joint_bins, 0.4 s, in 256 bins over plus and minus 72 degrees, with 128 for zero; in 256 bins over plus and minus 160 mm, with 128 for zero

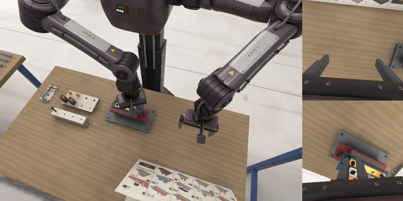R joints 99 -7 -116 87 -63 10 -28, 405 88 151, 0 -1 -100, 54 -84 1, 15. L joints 111 69 -128 108 -70 1 -53, 423 362 172, 0 0 -100, 1 -100 0, 110. Torso joints 871. Base. Camera 709 287 857, -46 -18 -87, -31 95 -3

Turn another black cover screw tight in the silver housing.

132 126 124 130 134 131 99 0 128 128 128 128 128 128 128 255 128 128 128 128
